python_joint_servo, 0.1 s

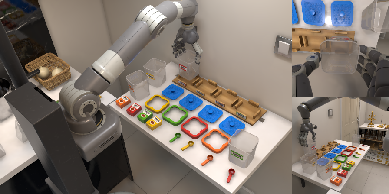R joints 8 62 32 60 -52 78 -89, 769 96 176, 0 0 -100, 2 100 0, 95, tips 0 -63 176, 30 56 178, 0 56 178, -30 56 178. Torso joints 907. Camera -301 -829 1193, 46 58 -67, 71 -70 -11
arm.servo_j([0.131, 1.085, 0.552, 1.039, -0.915, 1.354, -1.549])
arm.gripper.move(0.095)
arm.move_thumb(0.000, -0.063, 0.176)
arm.move_index(0.030, 0.056, 0.178)
arm.move_middle(0.000, 0.056, 0.178)
arm.move_ring(-0.030, 0.056, 0.178)
torso.move(0.907)

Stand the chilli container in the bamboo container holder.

arm.servo_j([0.134, 1.089, 0.553, 1.053, -0.912, 1.333, -1.536])
arm.gripper.move(0.081)
arm.move_thumb(0.000, -0.053, 0.177)
arm.move_index(0.030, 0.050, 0.178)
arm.move_middle(0.000, 0.050, 0.178)
arm.move_ring(-0.030, 0.050, 0.178)
